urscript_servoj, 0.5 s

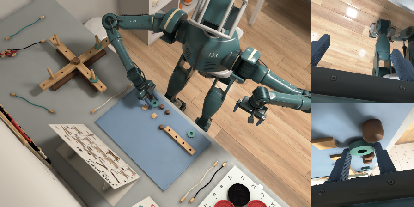R joints 85 62 -107 124 -79 39 -40, 356 -108 829, 1 65 -76, -100 1 -1, 43. L joints 126 91 -91 135 -63 114 -130, 248 343 1030, -1 0 -100, 0 -100 0, 110. Torso joints 323. Base. Camera 1019 303 2370, -38 -23 -89, -57 82 3
servoj([1.4777, 1.0764, -1.8638, 2.1601, -1.3872, 0.6784, -0.6915]) # right
rq_move(156) # right
servoj([2.2025, 1.5830, -1.5918, 2.3584, -1.1039, 1.9964, -2.2619]) # left
rq_move(0) # left
set_torso([0.323])
set_base([0.000, 0.000, 0.0000])

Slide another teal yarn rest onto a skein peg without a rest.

servoj([1.6027, 1.2440, -1.7434, 2.1287, -1.2452, 0.8299, -0.6334]) # right
rq_move(179) # right
set_base([0.000, 0.000, 0.0001])
